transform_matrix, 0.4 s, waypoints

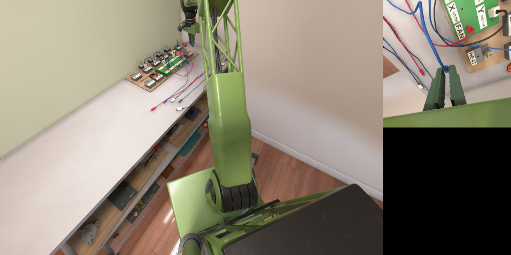R 990 -185 147, 4 -9 -100, 91 42 0, 11. Base. Head -20 55. Camera 8 170 632, 53 -19 -82, -34 -94 0
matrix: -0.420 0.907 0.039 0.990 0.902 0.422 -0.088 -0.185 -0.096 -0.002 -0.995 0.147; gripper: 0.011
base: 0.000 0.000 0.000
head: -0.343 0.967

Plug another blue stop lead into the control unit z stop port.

matrix: -0.327 0.939 -0.104 0.984 0.899 0.343 0.272 -0.063 0.291 -0.004 -0.957 0.127; gripper: 0.000
head: -0.341 0.967
